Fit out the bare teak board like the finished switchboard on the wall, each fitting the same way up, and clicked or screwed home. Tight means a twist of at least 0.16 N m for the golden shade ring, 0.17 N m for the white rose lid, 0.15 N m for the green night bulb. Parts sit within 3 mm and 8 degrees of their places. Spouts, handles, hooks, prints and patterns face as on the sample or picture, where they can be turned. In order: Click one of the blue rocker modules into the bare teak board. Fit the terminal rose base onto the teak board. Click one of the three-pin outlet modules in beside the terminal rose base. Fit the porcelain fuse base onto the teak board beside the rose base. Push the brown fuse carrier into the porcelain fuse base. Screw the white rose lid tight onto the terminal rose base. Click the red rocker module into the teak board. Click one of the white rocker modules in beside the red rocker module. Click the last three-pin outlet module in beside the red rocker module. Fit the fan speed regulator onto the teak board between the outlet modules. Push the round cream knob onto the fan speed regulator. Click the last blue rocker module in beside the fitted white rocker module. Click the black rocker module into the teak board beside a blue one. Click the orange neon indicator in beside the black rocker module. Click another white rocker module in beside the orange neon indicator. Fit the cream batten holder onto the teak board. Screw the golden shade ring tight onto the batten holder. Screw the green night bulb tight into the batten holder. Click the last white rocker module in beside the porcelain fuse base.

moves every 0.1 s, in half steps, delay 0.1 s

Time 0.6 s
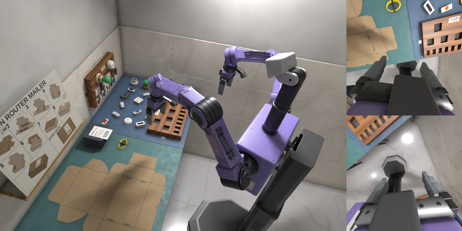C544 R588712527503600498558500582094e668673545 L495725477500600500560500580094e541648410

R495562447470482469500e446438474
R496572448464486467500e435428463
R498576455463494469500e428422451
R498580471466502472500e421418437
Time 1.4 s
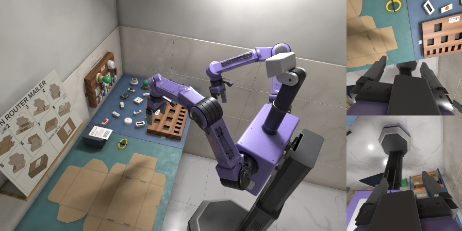C544 R587733517531589467555512583094e647651530 L495725477500600500560500580094e541648410

R491528620524534521500e432446392
R496506640535530524500e437456394
R501482649543526525500e446466398
R505464644548520525500e455476408
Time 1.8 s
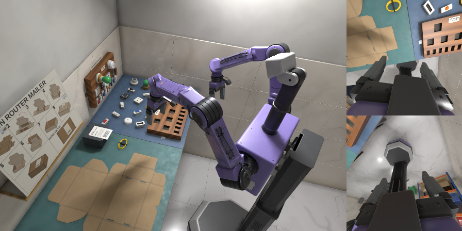C544 R585740537515595472570510571094e635642514 L495725477500600500560500580094e541648410

R507454630547514523500e463482419
R509452604540508518500e472490435
R508462571530506511500e481494454
R505476539e490498474
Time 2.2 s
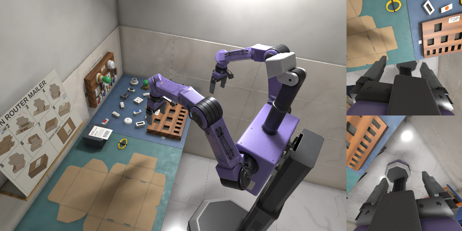C544 R586733557501600495575502567094e629638500 L495725477500600500560500580094e541648410

hold
hold
hold
hold
B500500501
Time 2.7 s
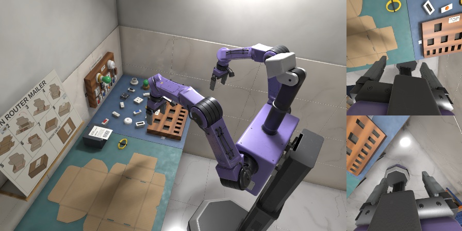C544 R586731560500600500575500566094e627638497 L495725477500600500560500580094e541648410

B503500507
B507500518
B511500531
R494502499 L495502498 B514501542
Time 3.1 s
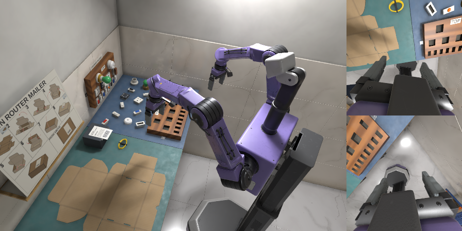C544 R581730560500600500573500568094e625638498 L492725474500600500557500582094e540648409

B518501552
B522501561
L499500497 B524501568
R496500498 B526502575
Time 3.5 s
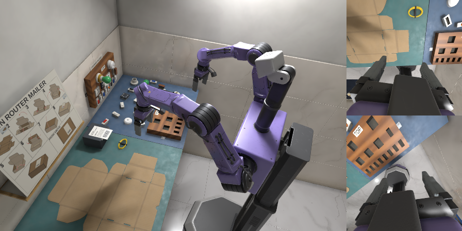C544 R553731555500600500562500579094e608638501 L479725456500600500544500590094e537648401

R496500498 B528502579
L498500495 B530502581
B530502581
B529502582
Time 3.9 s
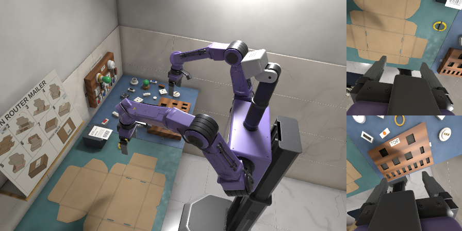C544 R514731541500600500542500591094e581638500 L465725428500600500522500598094e534648387

B528502580
B527502576
B525502569
L502500501 B522502562
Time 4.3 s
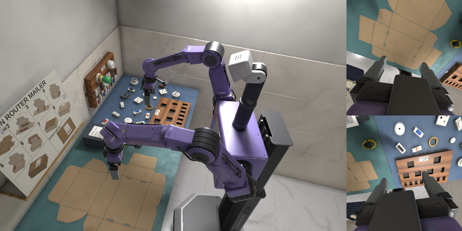C544 R484731521500600500523500597094e554638494 L458725400500600500502500600094e534648373

L501500503 B519501553
B515501543
R505498504 L503498503 B511501532
L503498503 B507501521
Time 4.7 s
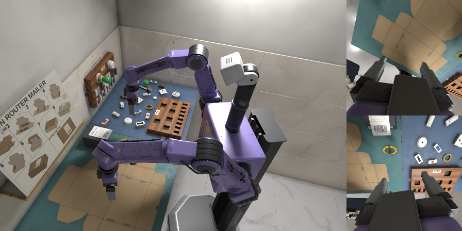C544 R462731500500600500506500600094e537638486 L457726376500600500485500599094e536648363

B504501509
R503500503 L500498504
hold
hold
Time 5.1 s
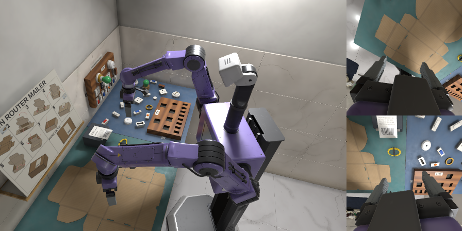C544 R459731497500600500504500600094e533638484 L457725373500600500482500598094e537648361

L500500500
hold
hold
hold
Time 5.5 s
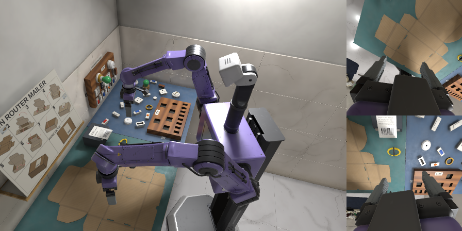C544 R459731497500600500504500600094e533638484 L457725373500600500483500598094e537648361

hold
R501500507500504500500 B500500500
R502500516500508500480
R503500534500516500500
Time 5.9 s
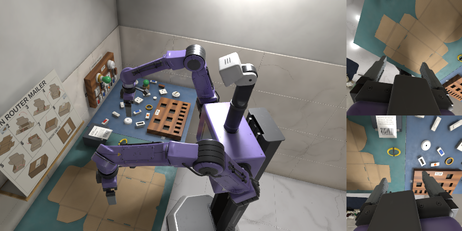C544 R459731497500600500504500600094e533638484 L457725373500600500483500598094e537648361

R502500551500524500500
R502500566500532500500
R504500576500538500500
R505500579500540500500
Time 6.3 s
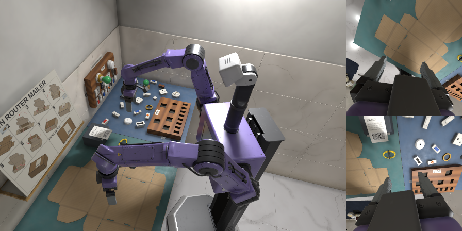C544 R460731505500600500518500598074e532638486 L457725373500600500483500598094e537648361

R504500580500540500500
R504500580500540500500
R503500582502540501500
R505500583502542501500
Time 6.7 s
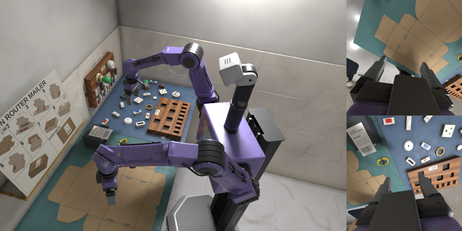C544 R460731518500600499539501592074e530639489 L457725373500600500483500598094e537648361

R506502581502542501500
R504508580500540500500
R504522580501540498500
R503544582500540500500
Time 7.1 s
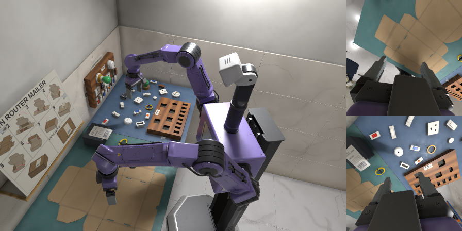C544 R461731531500600499559501581074e527641493 L457725373500600500483500598094e537648361

R503568582500540500500
R504594580502540501500
R505614574502536501500
R504626561502530501500
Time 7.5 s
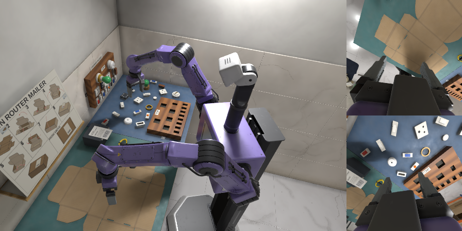C544 R461742544500600499576500565074e521645500 L457725373500600500483500598094e537648361

R502634545502522501500
R502634525
R502630512502506501500
R501614503
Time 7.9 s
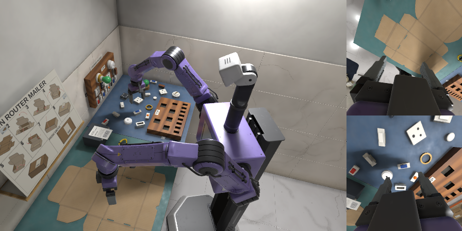C544 R462764552500600500583500556074e511654507 L457725373500600500483500598094e537648361

R500596500
R501570498
R501546498e480528506
R501524498
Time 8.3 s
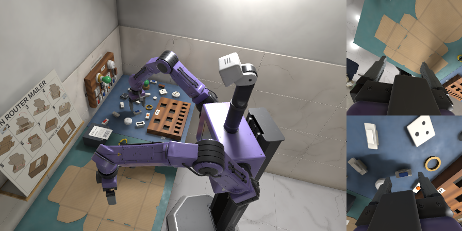C544 R462779552500600500583500555074e505663512 L457725373500600500483500598094e537648361

hold
R500504500
hold
hold
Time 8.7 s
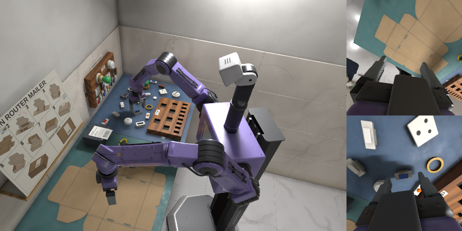C544 R462781552500600500583500555074e503665512 L457725373500600500483500598094e537648361

hold
R499504497500502500500
R497508497
R497518497
R499526497500502500500
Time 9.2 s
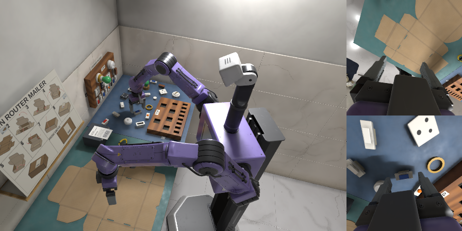C544 R461782551500600500584500555074e503665512 L457725373500600500483500598094e537648361

R500528500
R500522500
hold
hold
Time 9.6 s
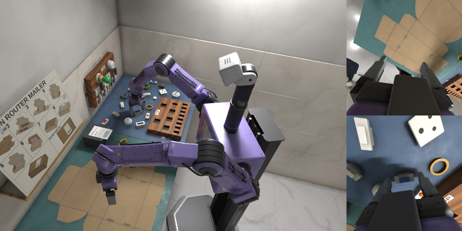C544 R461786551500600500584500554074e502668513 L457725373500600500483500598094e537648361

hold
R500500500500500500460
R500500500500500500460
R500500500500500500460
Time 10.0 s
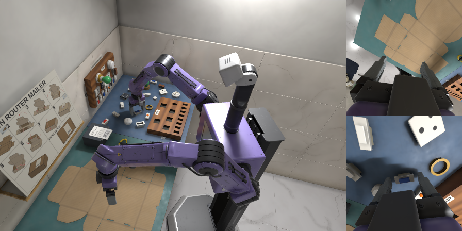C544 R461786551500600500584500554056e501668513 L457725373500600500483500598094e537648361

R500500500500500500490
R500500500500500500490
R500500500500500500490
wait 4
R503486499
R509470500500502500500
R531442503500510500500
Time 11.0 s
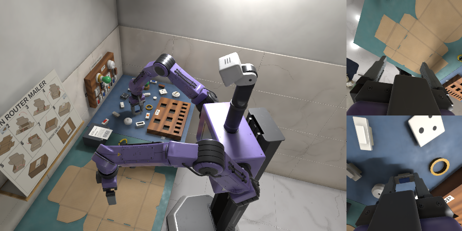C544 R461785551500600500584500554051e501668513 L457725373500600500483500598094e537648361

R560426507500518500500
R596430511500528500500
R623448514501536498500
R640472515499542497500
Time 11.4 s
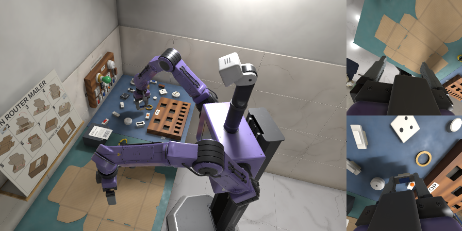C544 R471775553499600500589501545051e508659511 L457725373500600500483500598094e537648361

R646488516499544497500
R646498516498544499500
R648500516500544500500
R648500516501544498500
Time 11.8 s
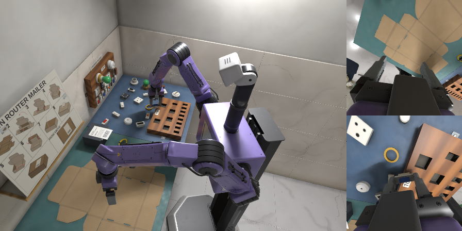C544 R494773555500600500597500523045e517651512 L457725373500600500483500598094e537648361

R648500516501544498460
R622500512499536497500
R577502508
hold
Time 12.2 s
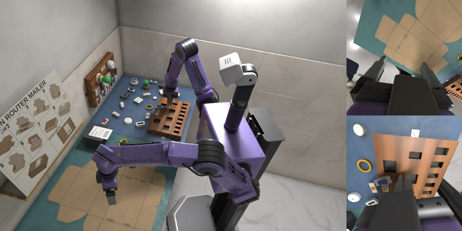C544 R516772558500600500600500501000e527646515 L457725373500600500483500598094e537648361

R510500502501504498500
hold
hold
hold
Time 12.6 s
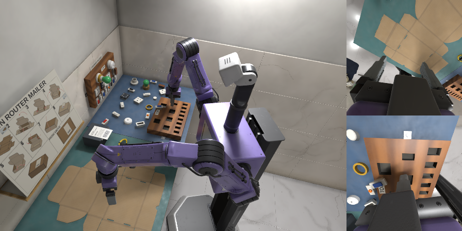C544 R518773558500600500600500498000e528646516 L457725373500600500483500598094e537648361

R487486499500498500500
R470476498500494500540
R437476494500488500540
R413484490500484500540
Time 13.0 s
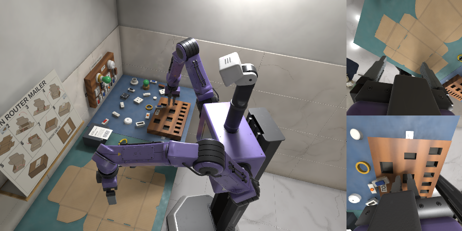C544 R516770558500600500600500499034e527645514 L457725373500600500483500598094e537648361

R401494487500482500534
R406498490500484500500
R430502491499488502500
R459504495
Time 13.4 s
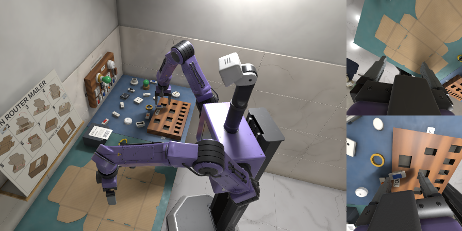C544 R501769556501600500600499508074e522647510 L457725373500600500483500598094e537648361

R481508498
R494510499
R497510501
R498508499
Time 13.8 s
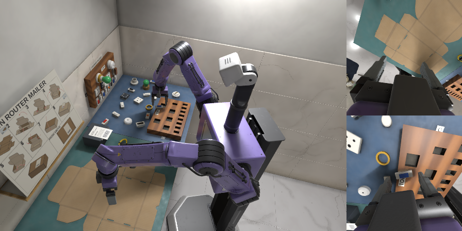C544 R497770556500600500599500510074e520648510 L457725373500600500483500598094e537648361

R500506500
hold
hold
hold
hold
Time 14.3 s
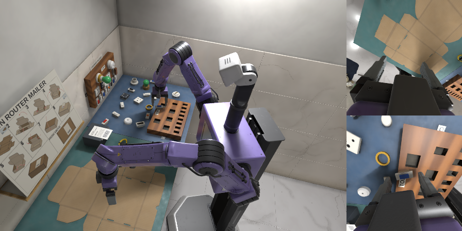C544 R497771556500600500599500510074e519649511 L457725373500600500483500598094e537648361

R500504500500498500500
R500510500
R500518500
R500524500
R500524500
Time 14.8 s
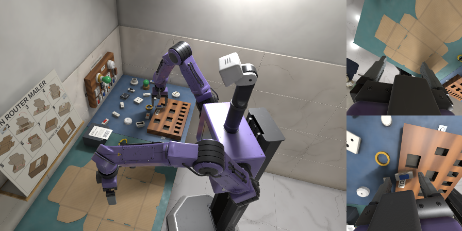C544 R497773556500600500599500511074e519650512 L457725373500600500483500598094e537648361

R500520500
R500512500
hold
hold
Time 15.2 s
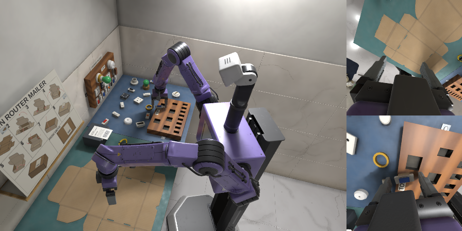C544 R497776556500600500599500511074e518651514 L457725373500600500483500598094e537648361

hold
R501500498500500500460
R501500498500500500460
R500500500500500500460
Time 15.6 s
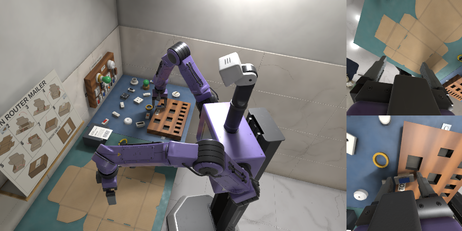C544 R497776556500600500599500511052e518652514 L457725373500600500483500598094e537648361

R500500500500500500490
R500500500500500500490
R500500500500500500490
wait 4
R504486500
R511474500500502500500
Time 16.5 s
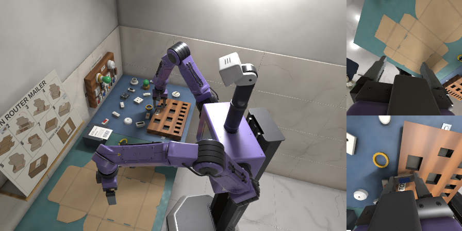C544 R497776556500600500599500511051e518652514 L457725373500600500483500598094e537648361

R531472503500506500500
R559482506500514500500
R594492510500522500500
R618498514500530500500
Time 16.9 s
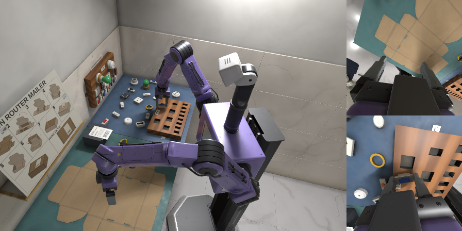C544 R503773557500600500600500507051e521649513 L457725373500600500483500598094e537648361

R635500515501534498500
R640500513501534498500e538486517
R637500512501532498500e521494511
R624500511501530498500e503502508
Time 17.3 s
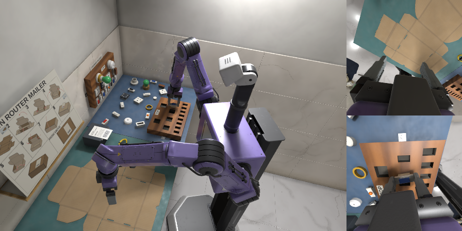C544 R524773559499600500599501489051e529646517 L457725373500600500483500598094e537648361

R592502510501522498500e495506507
R560502507501516498500e491508507
R531508505e488510508
R514510502e487510510
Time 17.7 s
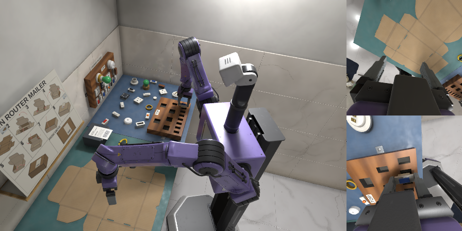C544 R537773560500600500597500478051e530646518 L457725373500600500483500598094e537648361

R504512500e492510509
R502510501e496506509
Re499504506
R500504500
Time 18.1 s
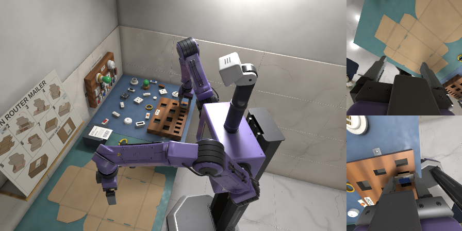C544 R539775561500600500597500476051e528647519 L457725373500600500483500598094e537648361

hold
hold
hold
R499502502
hold
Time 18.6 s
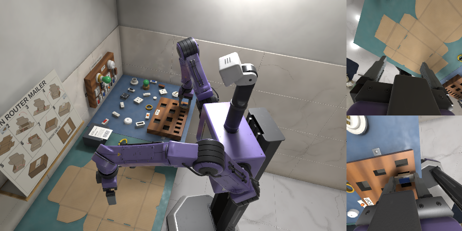C544 R539775561500600500597500476051e528648520 L457725373500600500483500598094e537648361

R499506502
R500508500
R500510500
R500510500
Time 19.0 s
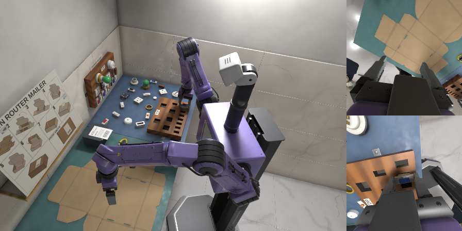C544 R539776561500600500597500476051e528648521 L457725373500600500483500598094e537648361

hold
hold
hold
R500510500
R500518500e496512514
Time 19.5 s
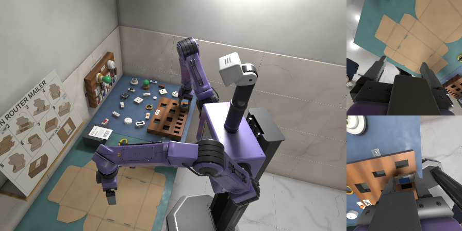C544 R539777561500600500597500476051e528648522 L457725373500600500483500598094e537648361

R500524500e492516518
R500528500e491518520
R502528501e494518524
R502530501e500518526
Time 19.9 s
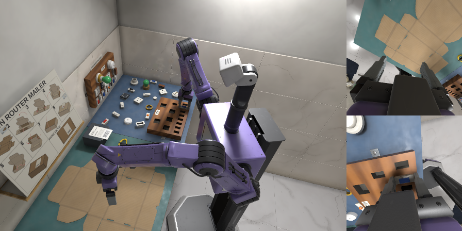C544 R539779561500600501597500476051e527650524 L457725373500600500483500598094e537648361

R500526500e502514520
R500524500e505512518
R500516500e503506508
R501508498e500502500
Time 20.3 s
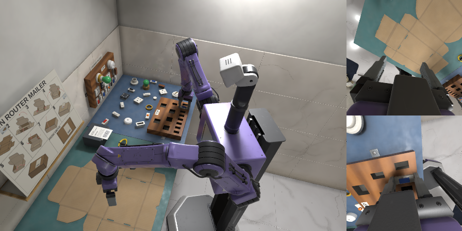C544 R539780561500600501597500476051e527651525 L457726372500600500483500598094e537648361

R501506498
hold
hold
hold
R500502500
